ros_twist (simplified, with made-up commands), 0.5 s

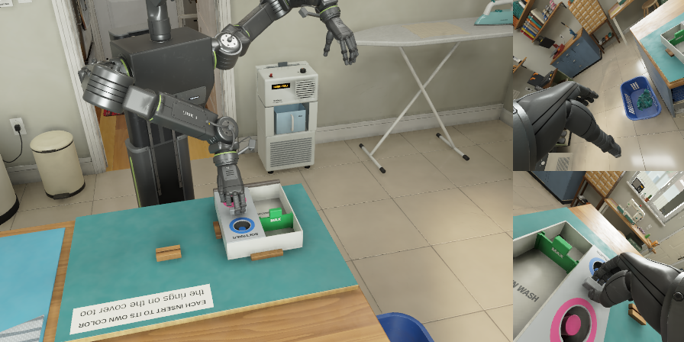R 546 -61 85, 4 1 -100, 92 -38 3, 11, tips 13 28 104, 21 52 106, 6 52 106, -9 36 47, -18 35 42. L 360 441 328, 0 0 -100, -100 0 0, 81, tips 13 10 103, 18 -89 104, 3 -90 105, -11 -90 102, -24 -88 86. Base. Camera 1364 -560 797, -70 48 -53, 58 82 -3

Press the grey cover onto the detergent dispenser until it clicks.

right_twist: {linear: {x: 0.000, y: -0.020, z: 0.099}, angular: {x: 0.00, y: 0.00, z: 0.00}}
right_gripper: {position: 0.027}
right_thumb: {thumb_x: 0.000, thumb_y: -0.023, thumb_z: 0.001}
right_index: {index_x: 0.000, index_y: 0.024, index_z: 0.000}
right_middle: {middle_x: 0.000, middle_y: 0.024, middle_z: 0.000}
right_ring: {ring_x: 0.000, ring_y: 0.000, ring_z: 0.000}
right_little: {little_x: -0.001, little_y: -0.001, little_z: 0.004}
left_twist: {linear: {x: -0.001, y: 0.000, z: 0.000}, angular: {x: 0.00, y: 0.00, z: 0.00}}
left_gripper: {position: 0.081}
left_thumb: {thumb_x: 0.000, thumb_y: 0.000, thumb_z: 0.000}
left_index: {index_x: 0.000, index_y: 0.000, index_z: 0.000}
left_middle: {middle_x: 0.000, middle_y: 0.000, middle_z: 0.000}
left_ring: {ring_x: 0.000, ring_y: 0.000, ring_z: 0.000}
left_little: {little_x: 0.000, little_y: 0.000, little_z: 0.000}
cmd_vel: {linear: {x: 0.000, y: 0.000}, angular: {z: 0.000}}
